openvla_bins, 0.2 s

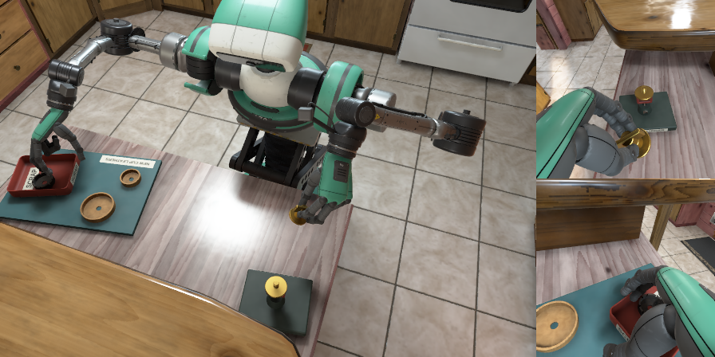R -515 -40 1021, 28 85 45, -83 45 -33, 66, tips 15 6 125, 24 87 125, 6 88 125, -10 40 66, -22 40 59. L 76 63 840, -46 57 68, -11 -80 59, 13, tips 15 -33 124, 24 -59 125, 6 -61 124, -10 -43 56, -22 -42 51. Base. Camera 887, -1 -60 -80

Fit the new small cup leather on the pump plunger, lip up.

164 127 128 128 111 107 177 128 128 128 128 128 128 128 128 128 128 128 128 128 128 128 128 128 128 128 128 128 0 128 125 127 128 129 128 128 129 128 128 128 128 128 128 128 128 128 128
